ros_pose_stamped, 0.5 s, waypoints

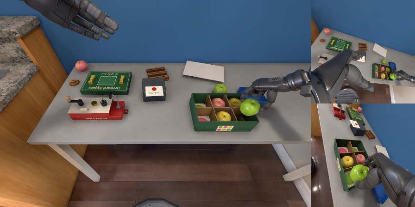R 477 -386 140, -5 6 -100, 71 70 0, 40, tips 15 8 125, 15 81 125, 6 45 62, -10 43 56, -22 41 51. L 433 95 450, 3 -81 -59, -89 -28 35, 96, tips 15 12 123, 21 -106 124, 4 -106 125, -13 -107 122, -28 -104 102. Base. Head 0 46. Camera 96 -2 573, 66 0 -75, 0 -100 0
right_pose: {position: {x: 0.4771, y: -0.3862, z: 0.1404}, orientation: {x: -0.385, y: -0.922, z: -0.016, w: 0.036}}
right_gripper: {position: 0.0405}
right_thumb: {thumb_x: 0.0150, thumb_y: 0.0078, thumb_z: 0.1247}
right_index: {index_x: 0.0147, index_y: 0.0814, index_z: 0.1254}
right_middle: {middle_x: 0.0063, middle_y: 0.0452, middle_z: 0.0624}
right_ring: {ring_x: -0.0100, ring_y: 0.0434, ring_z: 0.0558}
right_little: {little_x: -0.0218, little_y: 0.0415, little_z: 0.0508}
left_pose: {position: {x: 0.4334, y: 0.0950, z: 0.4497}, orientation: {x: 0.762, y: -0.463, z: 0.247, w: 0.379}}
left_gripper: {position: 0.0960}
left_thumb: {thumb_x: 0.0150, thumb_y: 0.0120, thumb_z: 0.1231}
left_index: {index_x: 0.0211, index_y: -0.1057, index_z: 0.1242}
left_middle: {middle_x: 0.0040, middle_y: -0.1062, middle_z: 0.1253}
left_ring: {ring_x: -0.0126, ring_y: -0.1069, ring_z: 0.1215}
left_little: {little_x: -0.0281, little_y: -0.1044, little_z: 0.1022}
base: {forward: 0.0000, left: 0.0000, turn_left: 0.000}
head: {pan: -0.001, tilt: 0.798}

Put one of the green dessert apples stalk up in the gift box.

right_pose: {position: {x: 0.4766, y: -0.3854, z: 0.1212}, orientation: {x: -0.385, y: -0.922, z: -0.016, w: 0.036}}
right_gripper: {position: 0.0253}
right_thumb: {thumb_x: 0.0153, thumb_y: 0.0221, thumb_z: 0.1238}
right_index: {index_x: 0.0159, index_y: 0.0675, index_z: 0.1238}
right_middle: {middle_x: 0.0063, middle_y: 0.0444, middle_z: 0.0629}
right_ring: {ring_x: -0.0102, ring_y: 0.0437, ring_z: 0.0556}
right_little: {little_x: -0.0214, little_y: 0.0415, little_z: 0.0508}
left_pose: {position: {x: 0.4329, y: 0.0950, z: 0.4499}, orientation: {x: 0.762, y: -0.462, z: 0.248, w: 0.380}}
base: {forward: 0.0005, left: 0.0003, turn_left: 0.000}
head: {pan: -0.017, tilt: 0.801}
